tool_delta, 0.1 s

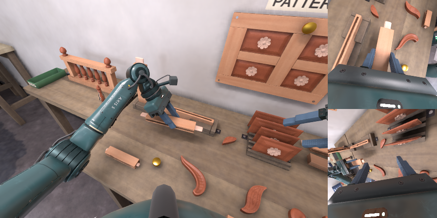R 364 306 243, -44 79 43, 72 60 -36, 78. L 37 384 363, 57 80 -20, -33 0 -94, 40. Base. Head 0 42. Camera 503, 0 67 74, 100 0 0

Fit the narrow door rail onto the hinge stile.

R500500500 L507497496502497505460 B500500500 E500499
